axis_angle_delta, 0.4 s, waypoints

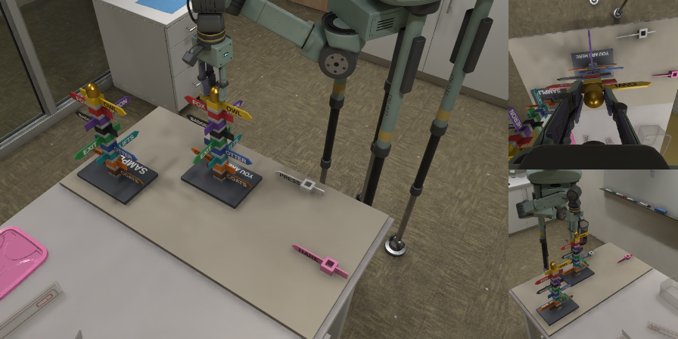R 649 80 1092, 0 0 -100, -40 91 0, 36. Base. Camera 969 994 1802, -29 -63 -72, -91 42 0

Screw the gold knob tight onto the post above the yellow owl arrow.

rotation: 0.00 0.00 1.00 1.3; gripper: 2.4
base: 0.0 0.0 0.0
